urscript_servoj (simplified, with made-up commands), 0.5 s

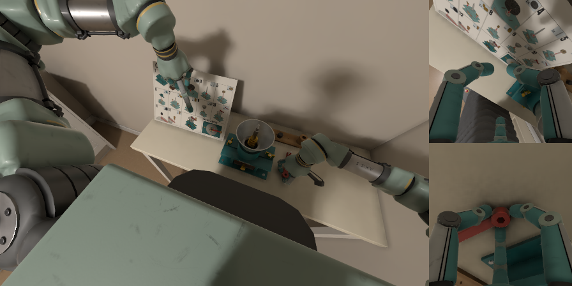R joints 63 42 -90 113 -146 97 105, 412 -190 16, 0 0 -100, -46 89 0, 31, tips 0 -23 147, 20 12 146, -21 12 146. L joints 118 60 -109 123 -123 98 13, 471 304 300, 31 6 -95, 90 -35 28, 78, tips 0 19 146, 17 -10 147, -90 -52 134. Torso joints 476. Base. Camera 90 26 637, 49 20 -85, 37 -93 0
right: servoj([1.0955, 0.7416, -1.5655, 1.9650, -2.5415, 1.7006, 1.8319])
right: rq_move(200)
right: set_thumb([0.000, -0.023, 0.147])
right: set_index([0.020, 0.012, 0.146])
right: set_middle([-0.021, 0.012, 0.146])
left: servoj([2.0578, 1.0389, -1.8990, 2.1469, -2.1540, 1.7085, 0.2282])
left: rq_move(115)
left: set_thumb([0.000, 0.019, 0.146])
left: set_index([0.017, -0.010, 0.147])
left: set_middle([-0.090, -0.052, 0.134])
set_torso([0.476])
set_base([0.000, 0.000, 0.0000])

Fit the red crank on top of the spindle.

right: rq_move(243)
right: set_thumb([0.000, 0.008, 0.130])
right: set_index([-0.014, -0.008, 0.122])
right: set_middle([0.013, -0.008, 0.123])
left: rq_move(114)
set_base([0.000, 0.000, -0.0004])
